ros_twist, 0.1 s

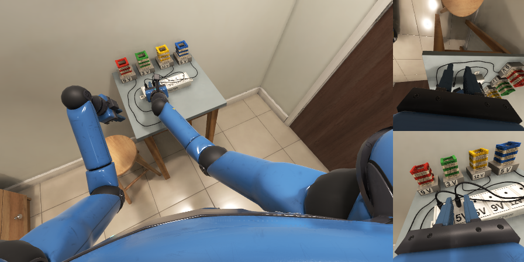R 772 67 856, 94 12 -33, 13 -99 0, 26. L 589 218 888, 34 -22 -91, 92 27 28, 26. Camera 96 -13 1502, 50 -10 -86, -19 -98 0

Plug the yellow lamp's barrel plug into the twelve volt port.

right_twist: {linear: {x: 0.000, y: 0.000, z: 0.000}, angular: {x: 0.00, y: 0.00, z: 0.00}}
right_gripper: {position: 0.026}
left_twist: {linear: {x: 0.000, y: 0.000, z: 0.000}, angular: {x: 0.00, y: 0.00, z: 0.00}}
left_gripper: {position: 0.026}
